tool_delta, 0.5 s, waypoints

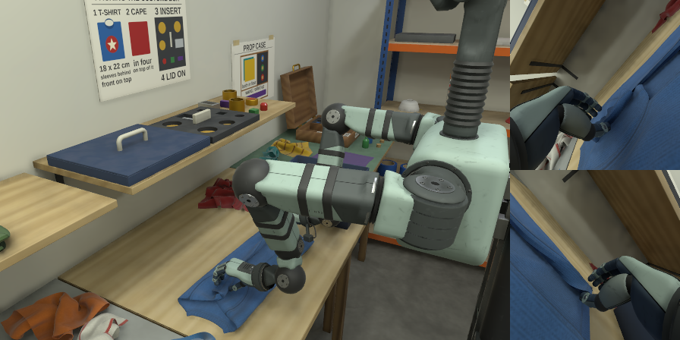R 55 664 1095, -50 82 27, -72 -57 40, 22, tips 13 22 104, 17 56 106, 3 57 106, -11 57 102. L -75 658 821, -50 83 27, 73 56 -39, 22, tips 13 -22 105, 17 -57 105, 3 -57 105, -10 -57 102. Base. Camera 693, 0 39 92, 100 0 0

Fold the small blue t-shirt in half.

R502508495552500499501t500500500i500500500m500500500r500500499 L509474503450500500500t500500500i500500500m500501500r500500500 B500500500
